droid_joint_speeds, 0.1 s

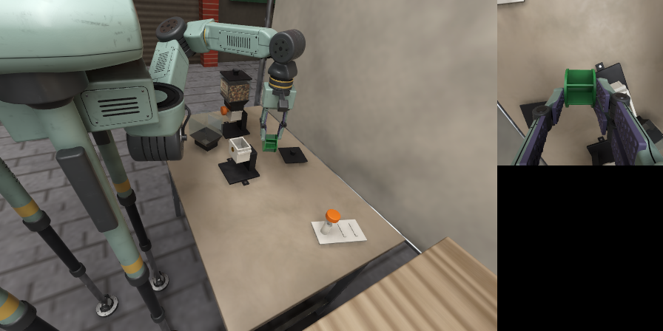R joints -73 109 65 128 60 95 53, 556 11 233, 1 -1 -100, -91 41 -1, 39. Torso joints 612. Base. Camera 187 -481 608, 40 65 -65, 89 -44 10

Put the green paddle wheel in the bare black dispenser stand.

[-0.79, -0.11, -0.20, 0.21, -0.08, 0.11, -0.36, 0.74, 0.000, 0.000, 0.000, 0.00]
